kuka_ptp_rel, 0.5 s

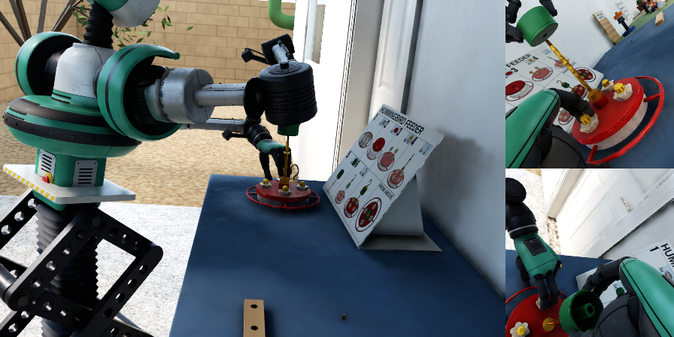R joints 124 76 -98 126 79 -71 45, 475 -233 216, 1 1 -100, 99 15 1, 49, tips 15 12 124, 24 75 126, 6 76 125, -10 43 56, -22 42 51. L joints 69 -1 -57 44 113 -70 -84, 520 -169 36, -14 -49 -86, 26 82 -51, 64, tips 16 -11 124, 24 -89 125, 6 -90 125, -10 -43 56, -22 -42 50. Torso joints 215. Base. Camera -546 -1076 463, 70 66 -27, 70 -71 7

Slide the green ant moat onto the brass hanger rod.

R: PTP_REL {A1 1.72, A2 -0.40, A3 -1.88, A4 -0.41, A5 0.42, A6 0.30, A7 -0.37}
R: GRIP(34.2)
R: SET_thumb({thumb_x -1.2, thumb_y -0.9, thumb_z -0.3})
L: PTP_REL {A1 0.06, A2 0.10, A3 -0.01, A4 0.27, A5 -0.03, A6 0.04, A7 0.21}
L: GRIP(48.7)
L: SET_thumb({thumb_x -1.6, thumb_y 0.2, thumb_z 0.0})
SET_torso({t1 -0.8})
